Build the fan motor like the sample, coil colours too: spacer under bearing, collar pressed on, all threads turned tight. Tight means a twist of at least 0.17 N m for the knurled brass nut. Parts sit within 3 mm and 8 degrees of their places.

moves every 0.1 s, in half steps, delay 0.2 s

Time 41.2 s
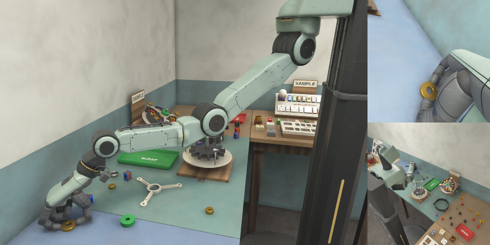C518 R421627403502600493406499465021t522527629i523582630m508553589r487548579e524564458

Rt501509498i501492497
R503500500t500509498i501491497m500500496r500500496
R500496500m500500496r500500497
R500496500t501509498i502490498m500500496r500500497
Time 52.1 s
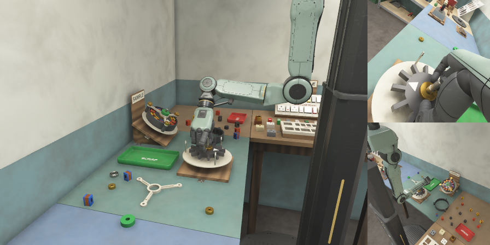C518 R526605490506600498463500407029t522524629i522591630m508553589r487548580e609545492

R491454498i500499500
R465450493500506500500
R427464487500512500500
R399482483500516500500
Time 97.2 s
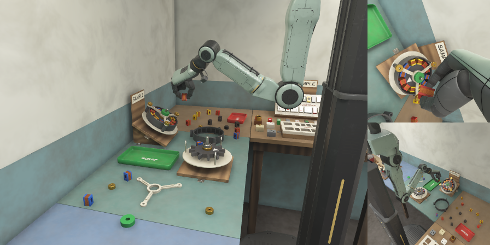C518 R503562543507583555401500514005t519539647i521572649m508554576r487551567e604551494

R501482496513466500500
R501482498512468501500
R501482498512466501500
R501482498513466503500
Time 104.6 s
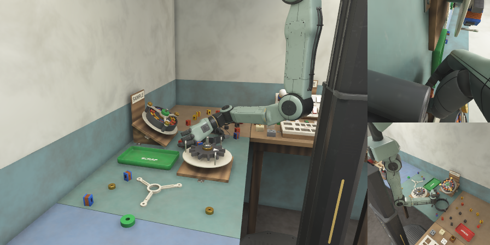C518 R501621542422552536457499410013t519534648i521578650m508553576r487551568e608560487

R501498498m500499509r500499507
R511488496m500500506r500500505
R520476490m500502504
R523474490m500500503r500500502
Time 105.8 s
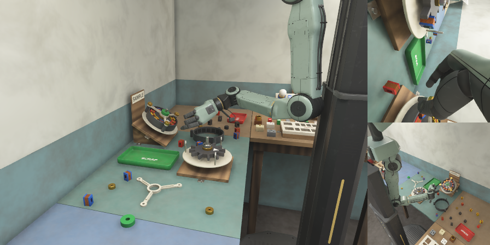C518 R506592540424553539454499411019t519530649i520583650m508552589r487548579e614559480

R488448529494530491500
R487472530493532490500
R486486532493532490500
R487494533493534490500
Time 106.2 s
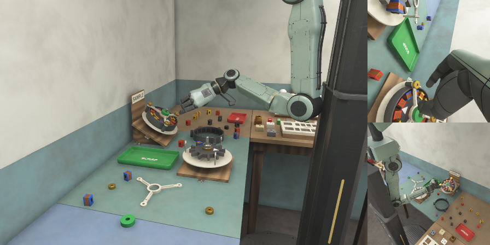C518 R504580547438560550437500422019t519530649i520583650m508552589r487548579e613559482

R488498531493534490500
R487496530493532490500
R486496532492532491500
R487496533489534491500
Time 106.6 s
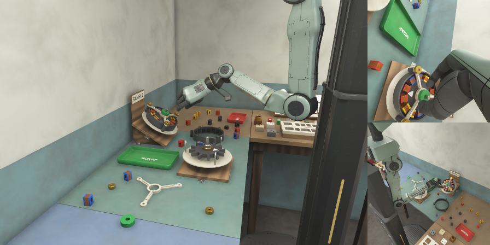C518 R502579554458568560420502441019t519530649i520583650m508552590r487548579e611560487

R487496533489534491500
R487496533490534493500
R487498533489534491500
R487496533488534493500
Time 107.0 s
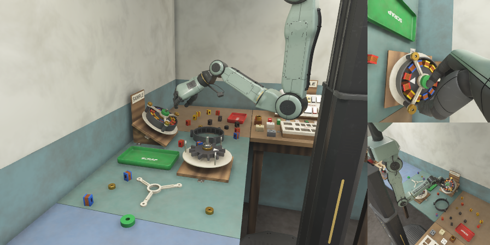C518 R500579562478575562407504463019t519530649i520583650m508552590r487548579e604561493

R486496535488532496500
R488498536488532496500
R488496536488534496500
R488496536487534497500
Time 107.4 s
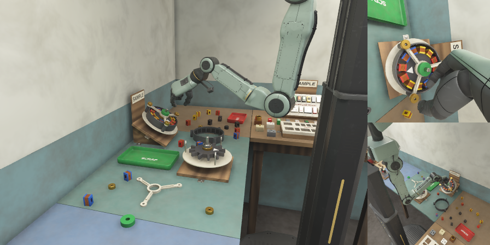C518 R498579570497581558401506487019t519530649i520583650m508552590r487548579e594560500

R488496536487534497500
R489496537487534497500
R489496537487532500500
R489496537487534500500
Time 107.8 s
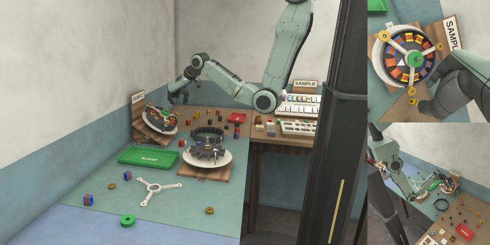C518 R496578578513587547401508513019t519530649i520583650m508552590r487548579e584558507

R489496537487534500500
R489496537488534503500
R491498538488534503500
R491498538488532503500
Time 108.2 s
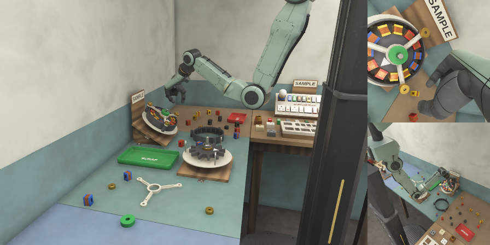C518 R494578585523591533408509538019t519530649i520583650m508552590r487548579e575555514

R491498538489532504500
R492498537488534506500
R492496537488534506500
R492496537490534507500
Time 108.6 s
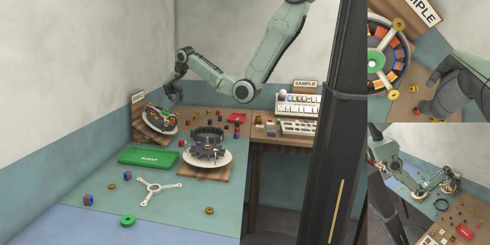C518 R492578593527595517420512559019t519530649i520583650m508552590r487548579e567551521

R492496537491534508500
R494498538491534508500
R494498538490534510500
R494498538490534510500
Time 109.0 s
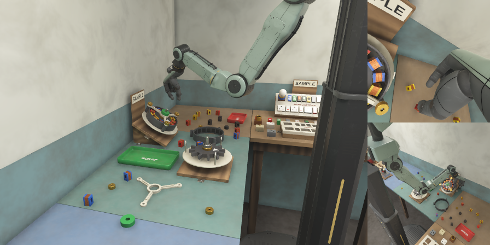C518 R491577601524597502438513577019t519530649i520583650m508552590r487548579e562546528

R494498538493534510500
R493500535494534511500
R494508534493534512500
R496528535494534511500
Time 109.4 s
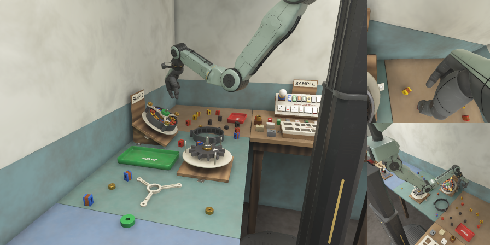C518 R489577608517598491457515589019t519530649i520583650m508552590r487548579e558542533

R497556533494532511500
R496580525498524509500
R497592513501514506500
R499580504500506503500
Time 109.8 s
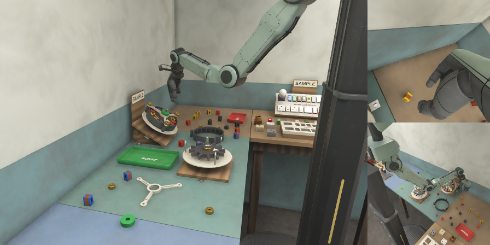C518 R487588615505598483480517596019t519530649i520583650m508552590r487548579e557539538

R500556500
R501530498
R501510498
hold
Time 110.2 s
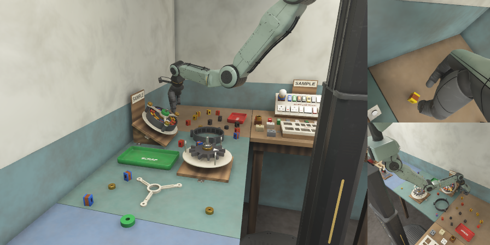C518 R487601616503598483483517597019t519530649i520583650m508552590r487548579e557540538

hold
R498524499500502500500
R498550499
R500556500502502501500
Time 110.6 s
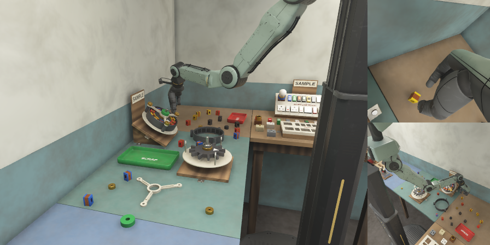C518 R487603616503599483483517597019t519530649i520583650m508552590r487548579e557540537

R500550500
R501540498
R500528500
R500514500
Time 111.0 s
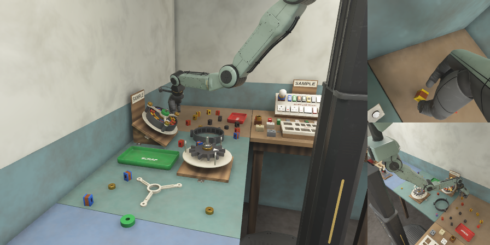C518 R487615616502599484484517597019t519530649i520583650m508552590r487548579e557539538

R500504500
hold
hold
R503500500t500504500i500497500
Rt500506500i500495500
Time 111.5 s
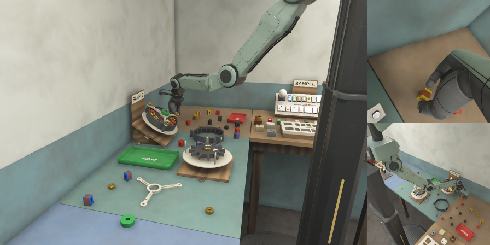C518 R487617616502599484484516597019t519530649i520583650m508552590r487548579e556539538

Ri500495500
Rt500505500i500495500
Rt500504500i500495500
Rt500505500i501495500
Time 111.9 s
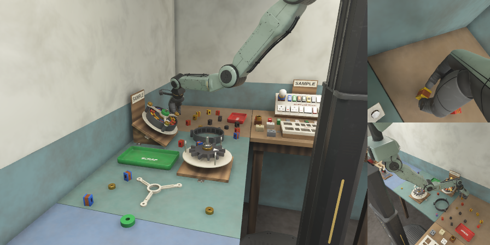C518 R487617616502599484484516597010t519536649i520578650m508552590r487548579e557539538

Rt500502499i500498499
Rt501505498i501495498m500500498r500500499
Rt501508498i501492498m500499496r500500496
hold
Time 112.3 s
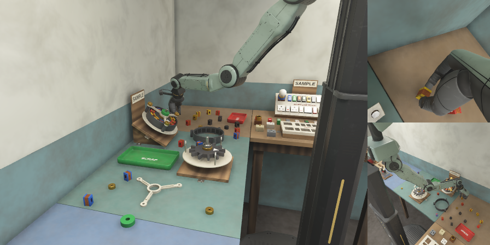C518 R487617616502599484484516597008t519537649i521576650m508552589r487548579e557539538

R500494500m500500496r500500496
R500486500m500500496r500500497
R500466500m500500496r500500497
R500442500m500500496r500501497
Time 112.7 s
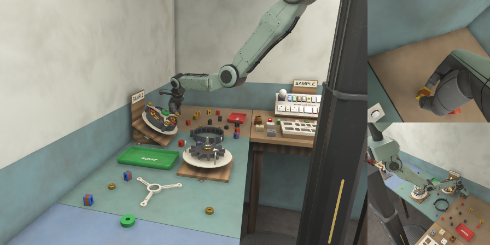C518 R487615616502599484484516597006t520538649i521575650m508552584r487549574e557539538

R500416500
R500398497m500500496r500501497
R500392493500496497500
R501394486500492497500m500501497r500501497
